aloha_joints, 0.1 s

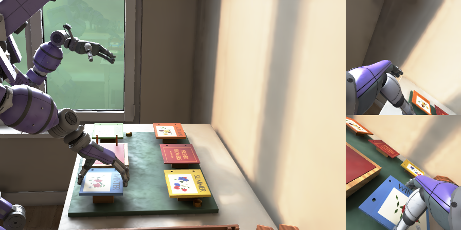R joints 55 106 -54 125 -136 33 -115, 410 -419 60, 3 0 -100, 99 -15 3, 96, tips 17 -21 118, 21 111 121, 4 110 122, -13 110 120. L joints 49 45 23 127 69 -79 73, 504 267 309, 39 -80 -45, -90 -44 0, 96, tips 15 12 123, 21 -106 124, 4 -106 125, -13 -107 122. Torso joints 376. Base. Camera 262 -1482 625, 30 90 -31, 95 -30 5
[0.856, 0.788, 0.394, 2.214, 1.198, -1.372, 1.275, 1.00, 0.015, 0.012, 0.123, 0.021, -0.106, 0.124, 0.004, -0.106, 0.125, -0.013, -0.107, 0.122, 0.966, 1.845, -0.939, 2.189, -2.368, 0.576, -2.002, 1.00, 0.017, -0.021, 0.118, 0.021, 0.111, 0.121, 0.004, 0.110, 0.122, -0.013, 0.110, 0.120, 0.376, 0.000, 0.000, 0.000]

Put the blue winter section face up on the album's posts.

[0.856, 0.788, 0.395, 2.214, 1.198, -1.372, 1.274, 1.00, 0.015, 0.012, 0.123, 0.021, -0.106, 0.124, 0.004, -0.106, 0.125, -0.013, -0.107, 0.122, 0.959, 1.923, -0.833, 2.232, -2.203, 0.604, -2.082, 1.00, 0.015, 0.005, 0.125, 0.020, 0.092, 0.127, 0.004, 0.101, 0.125, -0.013, 0.106, 0.121, 0.377, 0.000, 0.000, 0.000]
